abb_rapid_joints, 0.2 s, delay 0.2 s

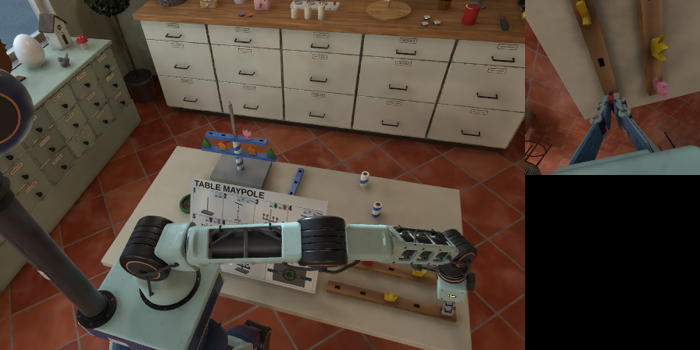R joints 83 74 28 52 -39 49 -143, 241 -687 51, 0 -21 -98, 100 0 0, 7. Torso joints 372. Base. Camera -293 -397 1065, 64 25 -72, 29 -95 -8
MoveAbsJ [83.4,73.9,27.7,52.5,-39.3,49.5,-143.2], vmax, fine, tool0;
g_MoveTo 7.0;
Set_torso [372.0];
Set_base [0.0,0.0,0.0];

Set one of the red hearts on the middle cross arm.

MoveAbsJ [82.8,64.0,28.7,66.5,-41.1,48.0,-134.7], vmax, fine, tool0;
g_MoveTo 0.1;
Set_base [0.0,-0.2,0.0];
